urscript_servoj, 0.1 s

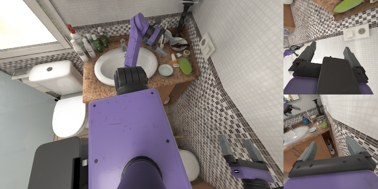R joints 102 66 59 133 85 -2 -1, 438 -36 1049, 37 88 -28, 91 -40 -5, 94. L joints -8 27 -109 117 43 136 -118, 337 508 1095, 75 -49 -44, 64 69 33, 94. Torso joints 790. Camera 65 60 1484, 10 42 -90, 97 -24 0
servoj([1.7727, 1.1477, 1.0243, 2.3148, 1.4764, -0.0410, -0.0177]) # right
rq_move(0) # right
servoj([-0.1442, 0.4698, -1.9050, 2.0392, 0.7427, 2.3735, -2.0534]) # left
rq_move(0) # left
set_torso([0.790])

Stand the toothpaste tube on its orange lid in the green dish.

servoj([-0.1567, 0.6443, -2.0491, 1.9537, 0.6768, 2.3168, -2.0881]) # left
